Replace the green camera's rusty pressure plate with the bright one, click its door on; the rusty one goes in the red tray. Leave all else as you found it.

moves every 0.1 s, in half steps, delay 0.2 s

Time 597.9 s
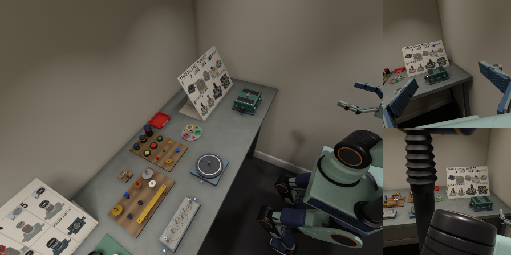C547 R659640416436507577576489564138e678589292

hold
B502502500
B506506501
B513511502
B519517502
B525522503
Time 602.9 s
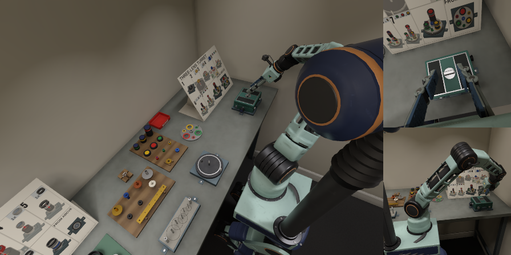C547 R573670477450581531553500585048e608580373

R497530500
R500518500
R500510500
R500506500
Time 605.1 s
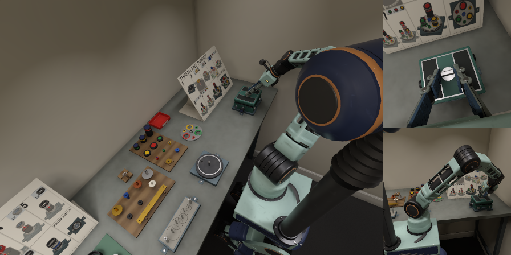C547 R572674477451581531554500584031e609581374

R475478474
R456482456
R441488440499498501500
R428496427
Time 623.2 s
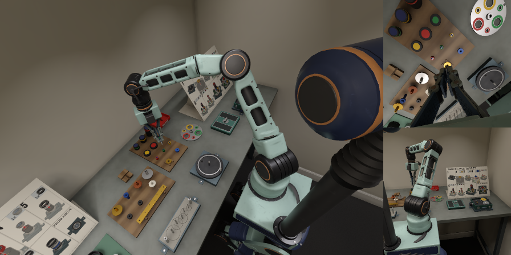C547 R453660390510599493588495547003e535578389

R591500558503474497500
R590502557504476498500
R590504557503476500500
R591504558504478501500
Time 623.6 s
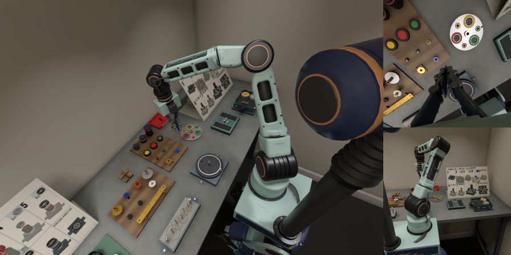C547 R473660403512599497576493564003e551573388

R591504561506480503500
R588506558509482503500e573490478
R588508558507482504500
R591508561507484504500
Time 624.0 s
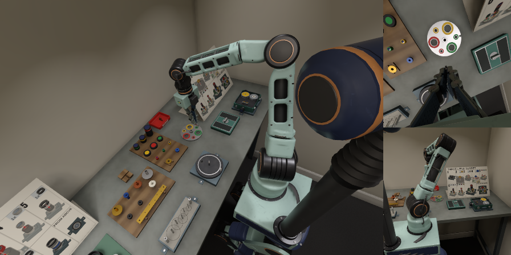C547 R493661416510599503565491575003e568570384

R590508562509486505500
R587510559509488505500
R587510559507488507500
R587512562509490508500
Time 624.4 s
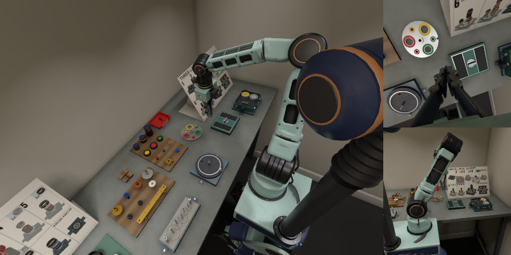C547 R513663429506599510556489582003e583570379

R587512562510492510500
R585514561510492510500
R584516562509494511500
R581516562510496512500
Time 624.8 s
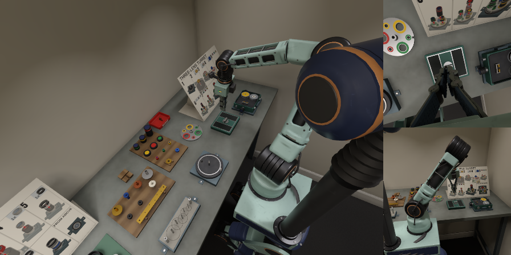C547 R532666442498599516551487585003e600575375

R586518564512496514500
R583518561512498514500
R575522557512500514500
R564522549512502511500e542532487
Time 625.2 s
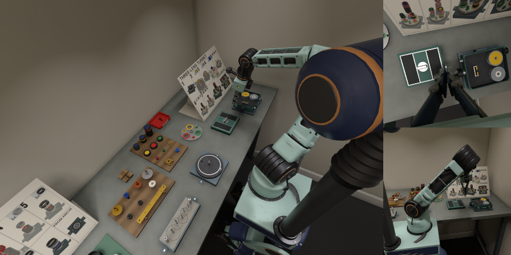C547 R551670456488596523549485586003e615585373

R552522541510502510500e532526489
R535520530510502510500
R522520518509504508500
R510514507506502505500
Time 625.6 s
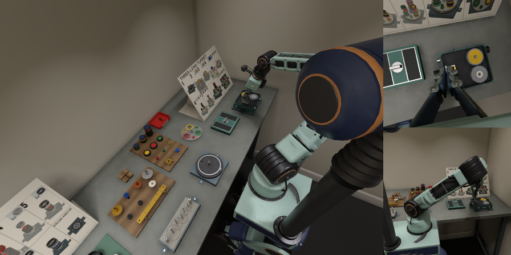C547 R564674466480593530551484585003e623592371

hold
R500500500
hold
hold
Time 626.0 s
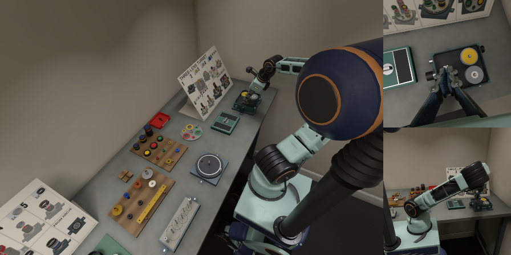C547 R566677467477591534552482583003e625594370

R500502500
R503506500
R503508500499502501500
R500508500
R500506500500500500500
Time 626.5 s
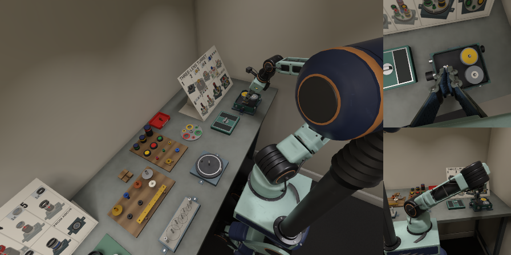C547 R566678467477591534552483583003e626594370

R500504497
R501504496
hold
R503502500492500503500
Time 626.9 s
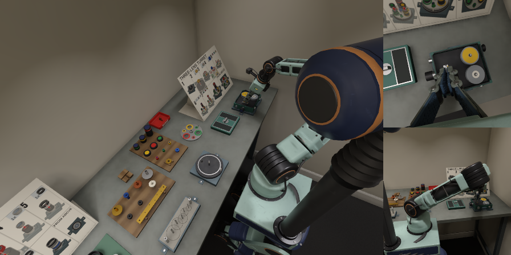C547 R566679467477591534553483583003e626594370

R506502503480500506500
R504504507476500502500
R500504508477500495500
R499504507477502489500
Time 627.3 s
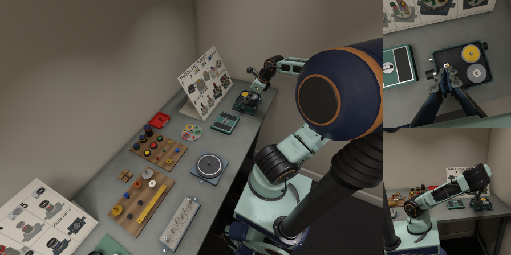C547 R567679467474593525553492584003e626598375

R497504509483502486500
R496506507490500485500
R499506504497500489500
R500508503
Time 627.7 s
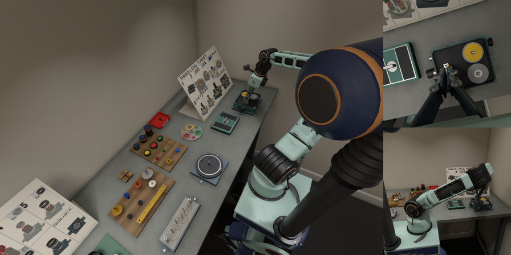C547 R566680469482598510553502585003e618598386

hold
hold
hold
R500500503500500500540
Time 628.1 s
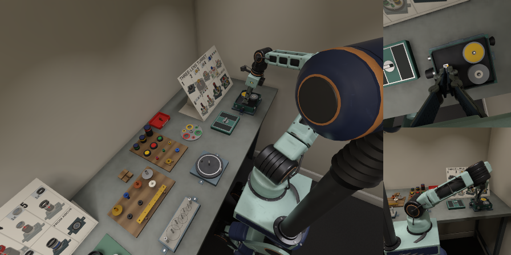C547 R566681469485599508553501585003e617597387

R500498503500500500540
R501498501503500500540
R500494500503500500533
R497482497503500503500
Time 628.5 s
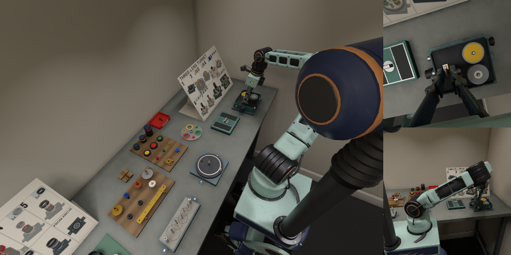C547 R566681469485598509553500585028e617597387

R490470490504500504500
R474472473509500511500
R456484456513500518500
R446496441515500522500
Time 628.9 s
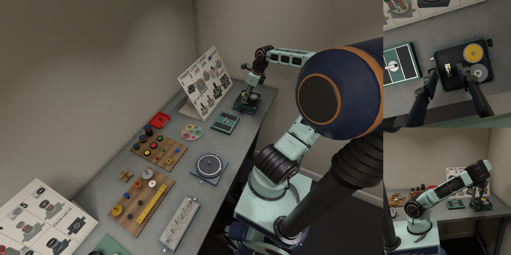C547 R563676467481597513553499585048e618595382

R440502433516500524500
R437504430515500525500
R437504430512498525500
R441504437511498524500
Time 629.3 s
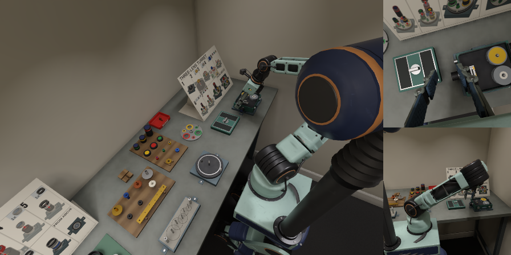C547 R550676453466591525554497584048e625592367

R447502442508500521500
R456500450506500517500
R468502461505500513500
R481502477
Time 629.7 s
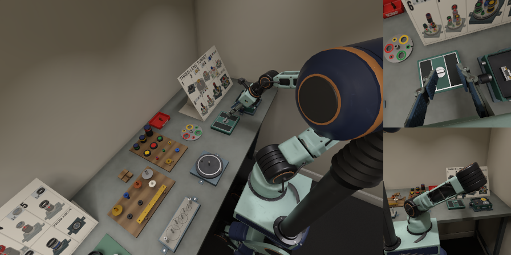C547 R539677440453583531554499584048e629593358

hold
R499500499499498501500
R500500500
hold
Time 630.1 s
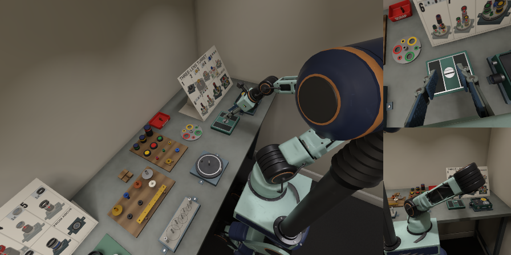C547 R536677437450581531553500585048e630593356

R499504501
R492522506
R486540509
R488546507
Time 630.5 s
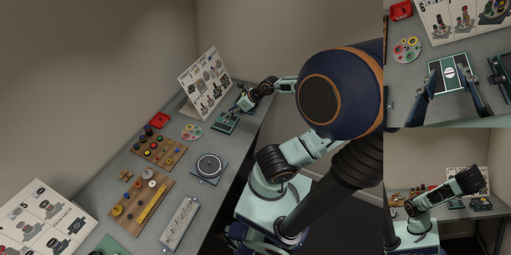C547 R536679438450581531553500585048e630593358

R494542503
R497532500
R499520501
R500510500
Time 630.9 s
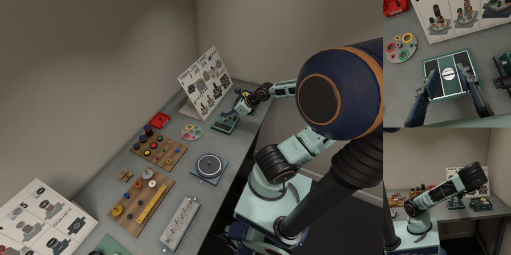C547 R534688439450581531553500585048e627593364

R500506500
R500502500
hold
hold
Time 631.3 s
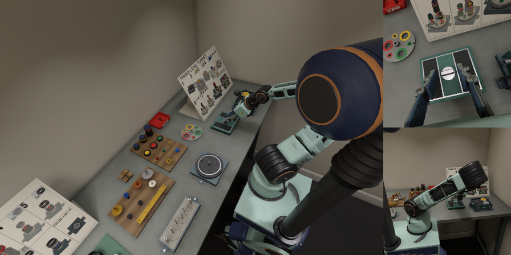C547 R534690439450581531553500585048e627593365

hold
R500500500500500500460
R500500500500500500460
R500500500500500500460
R500500500500500500460
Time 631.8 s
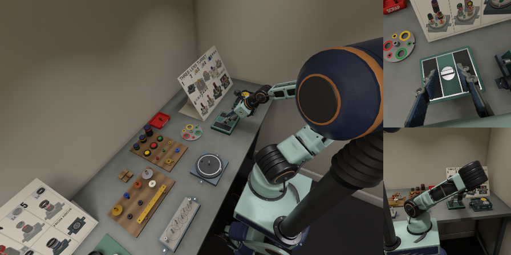C547 R534690439450581531553500585039e627593365

hold
hold
R500490500
R500470500
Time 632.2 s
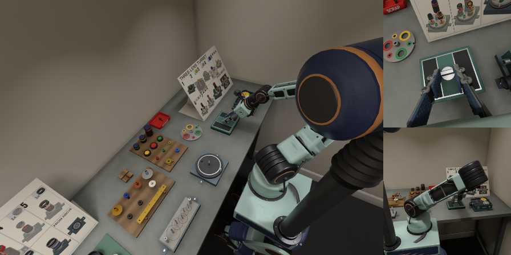C547 R534690439450581531553500585031e627592365

R503446503
R506422505
R521422522
R545438548
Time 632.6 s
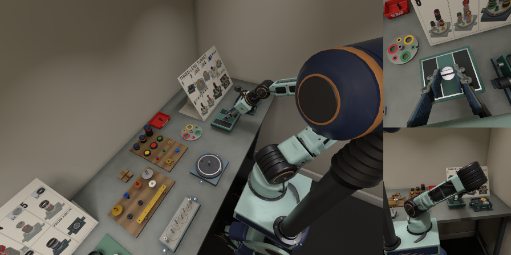C547 R535679439451581531553500585031e629593360

R564458569e524538506
R572474576e519536515
R575484578e515538522
R578492581e512538528
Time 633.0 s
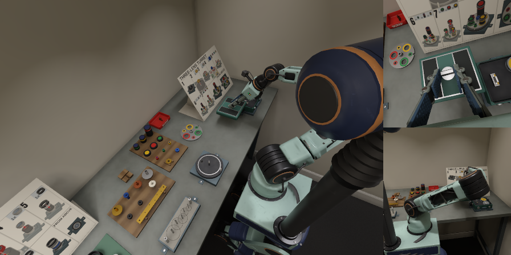C547 R547668452450581530553501585031e634601361

R578498578e509536531
R572504573e505534532
R561510563e502532530
R550518552
